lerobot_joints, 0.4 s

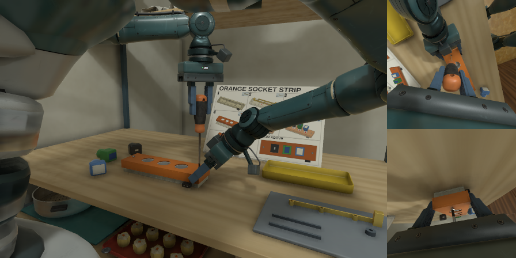R joints 56 48 -88 92 101 -35 -52, 460 -111 31, 14 66 -73, -98 21 1, 78. L joints 84 -7 -84 67 83 -94 112, 461 -106 207, -1 0 -100, -64 77 0, 33. Torso joints 452. Base. Camera -140 -244 281, 95 25 -20, 25 -97 1
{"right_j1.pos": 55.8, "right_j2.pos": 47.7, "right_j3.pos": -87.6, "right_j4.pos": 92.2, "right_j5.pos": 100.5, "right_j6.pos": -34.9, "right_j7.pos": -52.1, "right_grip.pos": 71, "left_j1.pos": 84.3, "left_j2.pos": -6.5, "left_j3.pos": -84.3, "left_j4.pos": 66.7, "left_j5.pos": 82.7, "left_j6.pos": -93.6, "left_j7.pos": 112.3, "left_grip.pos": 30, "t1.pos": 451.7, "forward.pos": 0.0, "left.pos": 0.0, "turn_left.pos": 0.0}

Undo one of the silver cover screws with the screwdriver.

{"right_j1.pos": 55.8, "right_j2.pos": 47.7, "right_j3.pos": -87.6, "right_j4.pos": 92.1, "right_j5.pos": 100.6, "right_j6.pos": -35.0, "right_j7.pos": -52.2, "right_grip.pos": 62, "left_j1.pos": 83.1, "left_j2.pos": -6.3, "left_j3.pos": -82.9, "left_j4.pos": 67.2, "left_j5.pos": 80.9, "left_j6.pos": -94.2, "left_j7.pos": 137.2, "left_grip.pos": 0, "t1.pos": 451.6, "forward.pos": -0.2, "left.pos": -0.1, "turn_left.pos": 0.0}
